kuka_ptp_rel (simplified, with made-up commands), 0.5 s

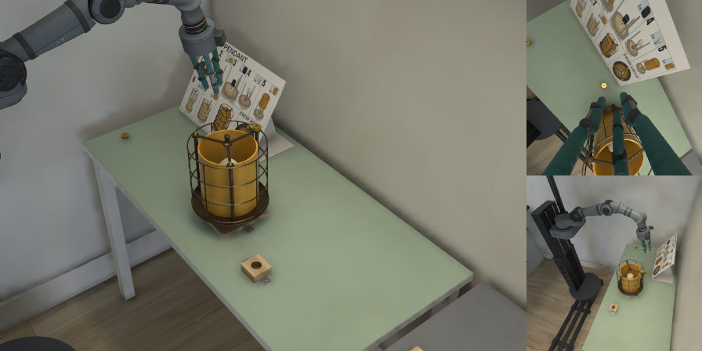R joints -4 4 65 45 -18 66 61, 788 7 311, 22 0 -97, 96 18 22, 34. Torso joints 944. Base. Camera -99 -1426 1333, 46 62 -63, 80 -60 -1

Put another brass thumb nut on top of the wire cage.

PTP_REL {A1 -0.30, A2 0.34, A3 0.36, A4 0.67, A5 0.38, A6 -1.28, A7 0.37}
SET_torso({t1 -44.5})
SET_base({forward 0.0, left 0.4, turn_left 0.02})
